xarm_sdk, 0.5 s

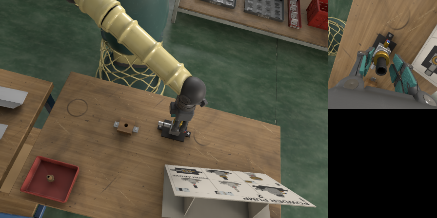R 728 218 108, 0 0 -100, 100 2 0, 52. Base. Camera 1118 48 964, -45 12 -88, -1 99 14
arm.set_servo_cartesian([728.2, 218.0, 108.4, 179.9, -0.2, 90.9])
arm.set_gripper_position(392)
base.move(0.0, 0.0, 0.0)

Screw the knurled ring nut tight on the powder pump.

arm.set_servo_cartesian([727.1, 219.4, 108.2, 179.9, -0.2, 128.4])
